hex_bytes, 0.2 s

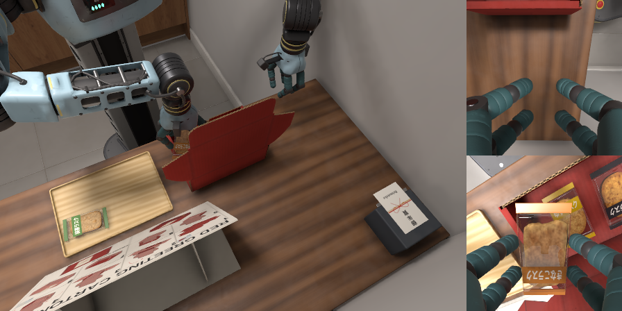R -108 648 420, -2 100 0, 100 2 -1, 46, tips 18 -31 130, 19 31 131, -19 31 131, -19 -31 131. L 154 616 577, 0 100 0, -46 0 89, 22, tips 19 19 131, 19 -19 131, -19 -19 131, -19 19 131. Base. Camera 774, 3 87 50, 100 -3 0

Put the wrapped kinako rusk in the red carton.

8C0AA18118077FC56FB778008008008008008008008008008008008007FB802801800800800CDC800800800800800800800800800800800800800800800
